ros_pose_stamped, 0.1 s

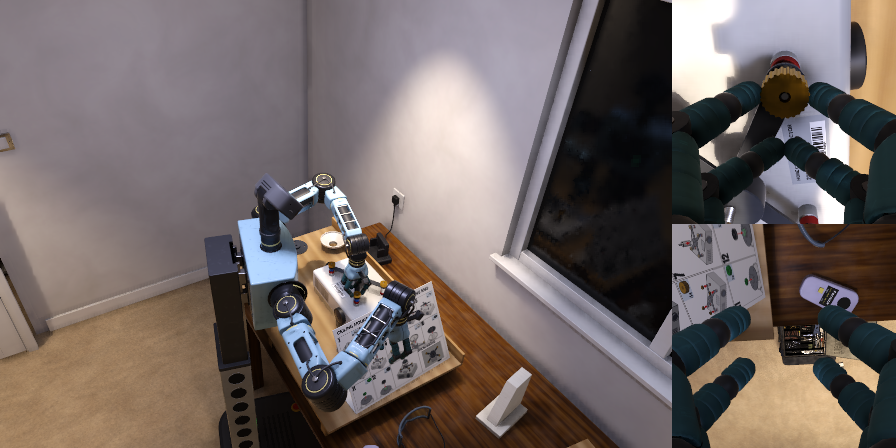R 335 -371 404, 0 0 -100, 20 -98 0, 38, tips 19 -27 131, 19 28 131, -19 27 131, -19 -27 131. L 366 65 231, 1 0 -100, -100 -9 -1, 25, tips 19 20 131, 19 -20 131, -19 -7 127, -19 8 127. Base. Camera -115 -1277 1607, 23 77 -60, 96 -27 3
right_pose: {position: {x: 0.3352, y: -0.3708, z: 0.4043}, orientation: {x: 0.995, y: 0.103, z: 0.000, w: 0.001}}
right_gripper: {position: 0.0384}
right_thumb: {thumb_x: 0.0186, thumb_y: -0.0270, thumb_z: 0.1314}
right_index: {index_x: 0.0186, index_y: 0.0276, index_z: 0.1311}
right_middle: {middle_x: -0.0186, middle_y: 0.0271, middle_z: 0.1309}
right_ring: {ring_x: -0.0186, ring_y: -0.0272, ring_z: 0.1310}
left_pose: {position: {x: 0.3663, y: 0.0651, z: 0.2314}, orientation: {x: -0.739, y: 0.674, z: -0.004, w: 0.002}}
left_gripper: {position: 0.0245}
left_thumb: {thumb_x: 0.0186, thumb_y: 0.0204, thumb_z: 0.1308}
left_index: {index_x: 0.0186, index_y: -0.0203, index_z: 0.1313}
left_middle: {middle_x: -0.0186, middle_y: -0.0066, middle_z: 0.1267}
left_ring: {ring_x: -0.0186, ring_y: 0.0076, ring_z: 0.1266}
base: {forward: 0.0000, left: 0.0000, turn_left: 0.000}

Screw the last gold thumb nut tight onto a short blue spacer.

right_pose: {position: {x: 0.3352, y: -0.3705, z: 0.4044}, orientation: {x: 0.995, y: 0.103, z: 0.000, w: 0.002}}
right_gripper: {position: 0.0389}
right_index: {index_x: 0.0186, index_y: 0.0275, index_z: 0.1312}
right_middle: {middle_x: -0.0186, middle_y: 0.0272, middle_z: 0.1309}
right_ring: {ring_x: -0.0186, ring_y: -0.0271, ring_z: 0.1314}
left_pose: {position: {x: 0.3586, y: 0.0624, z: 0.2310}, orientation: {x: -0.876, y: 0.483, z: -0.004, w: -0.003}}
left_gripper: {position: 0.0359}
left_thumb: {thumb_x: 0.0186, thumb_y: 0.0274, thumb_z: 0.1308}
left_index: {index_x: 0.0186, index_y: -0.0273, index_z: 0.1313}
left_middle: {middle_x: -0.0186, middle_y: -0.0186, middle_z: 0.1287}
left_ring: {ring_x: -0.0186, ring_y: 0.0186, ring_z: 0.1286}
